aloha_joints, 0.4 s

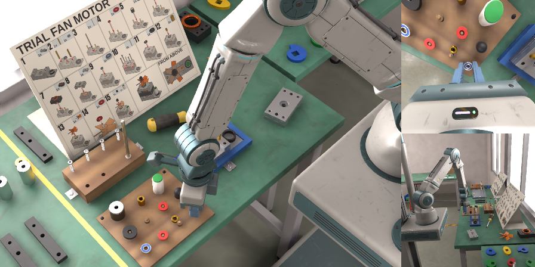R joints -44 42 12 120 -21 19 36, 311 352 26, 0 2 -100, 60 -80 -2, 21. Torso joints 556. Base. Camera -168 802 1117, 45 -43 -78, -69 -72 0
[-0.771, 0.729, 0.206, 2.090, -0.371, 0.340, 0.635, 0.19, 0.556, 0.000, 0.000, 0.000]

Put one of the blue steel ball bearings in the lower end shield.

[-0.741, 0.681, 0.234, 2.102, -0.359, 0.380, 0.609, 0.00, 0.556, 0.000, 0.000, 0.000]
